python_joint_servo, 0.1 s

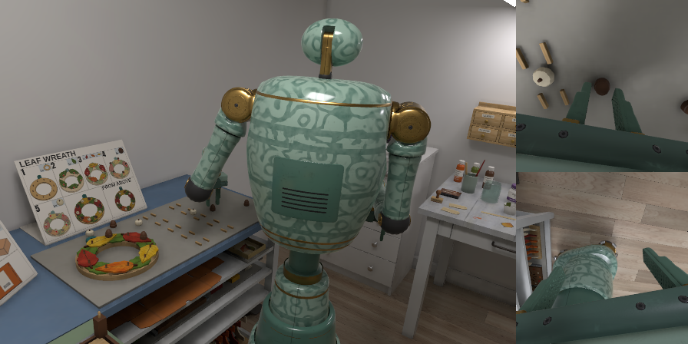R joints 5 4 -12 95 43 -118 52, 362 -196 789, 0 0 -100, 0 -100 0, 110. L joints -6 23 17 105 70 -127 79, 307 426 847, 0 0 -100, 68 -73 0, 31. Torso joints 428. Base. Camera -1131 -106 1530, 92 22 -33, 25 -97 6
right.servo_j([0.086, 0.062, -0.207, 1.659, 0.759, -2.057, 0.905])
right.gripper.move(0.110)
left.servo_j([-0.096, 0.398, 0.290, 1.839, 1.226, -2.218, 1.386])
left.gripper.move(0.031)
torso.move(0.428)
base.move(0.000, 0.000, 0.000)

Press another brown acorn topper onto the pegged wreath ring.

left.servo_j([-0.099, 0.393, 0.281, 1.811, 1.185, -2.163, 1.345])
